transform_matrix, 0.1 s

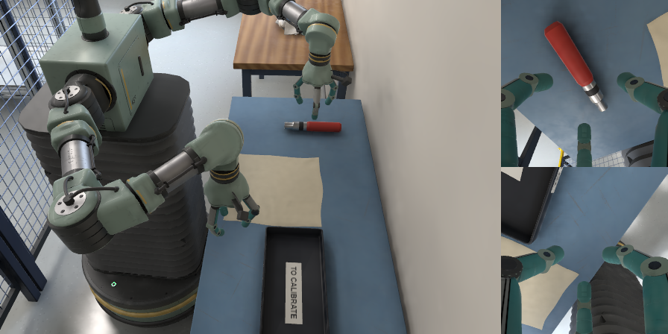R 420 -371 906, 1 0 -100, -100 -2 -1, 49, tips 0 -35 146, 27 15 147, -28 15 147. L 605 100 902, -1 0 -100, 4 -100 0, 80, tips 0 49 147, 41 -24 147, -41 -24 147. Base. Camera 557 -966 1661, -10 71 -69, 99 12 -2
right matrix: 0.017 -1.000 0.006 0.420 -1.000 -0.017 -0.002 -0.371 0.002 -0.005 -1.000 0.906; gripper: 0.049; thumb: 0.000 -0.035 0.146; index: 0.027 0.015 0.147; middle: -0.028 0.015 0.147
left matrix: 0.999 0.040 -0.006 0.605 0.040 -0.999 0.000 0.100 -0.006 -0.001 -1.000 0.902; gripper: 0.080; thumb: 0.000 0.049 0.147; index: 0.041 -0.024 0.147; middle: -0.041 -0.024 0.147
base: 0.000 0.000 0.000

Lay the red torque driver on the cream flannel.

right matrix: 0.017 -1.000 0.006 0.420 -1.000 -0.017 -0.002 -0.371 0.002 -0.006 -1.000 0.903; gripper: 0.043; thumb: 0.000 -0.033 0.147; index: 0.026 0.015 0.147; middle: -0.027 0.015 0.147
left matrix: 0.999 0.043 -0.003 0.624 0.043 -0.999 0.002 0.116 -0.003 -0.002 -1.000 0.869; gripper: 0.081; index: 0.042 -0.025 0.146; middle: -0.042 -0.025 0.146
